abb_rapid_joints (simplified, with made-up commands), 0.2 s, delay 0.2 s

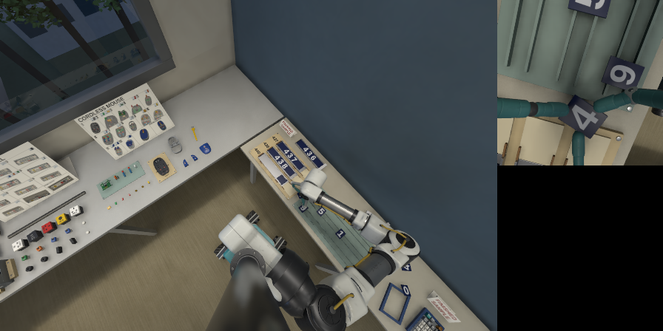R joints 70 26 -107 116 62 -78 -61, 414 -9 8, 0 -4 -100, -92 39 -1, 34, tips 0 -21 165, 22 11 167, -22 11 167. Torso joints 453. Base. Camera 20 31 1144, 26 25 -93, 69 -72 0
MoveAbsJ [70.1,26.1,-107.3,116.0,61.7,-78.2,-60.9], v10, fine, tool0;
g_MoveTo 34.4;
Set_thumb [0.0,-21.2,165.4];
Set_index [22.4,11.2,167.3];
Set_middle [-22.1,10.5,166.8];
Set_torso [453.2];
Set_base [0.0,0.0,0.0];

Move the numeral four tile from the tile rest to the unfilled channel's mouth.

MoveAbsJ [70.2,13.8,-110.4,109.4,61.8,-77.8,-71.5], v300, fine, tool0;
g_MoveTo 19.7;
Set_thumb [0.0,-20.9,165.3];
Set_index [17.4,9.9,165.4];
Set_middle [-17.3,10.1,165.2];
Set_base [0.0,-0.1,0.0];
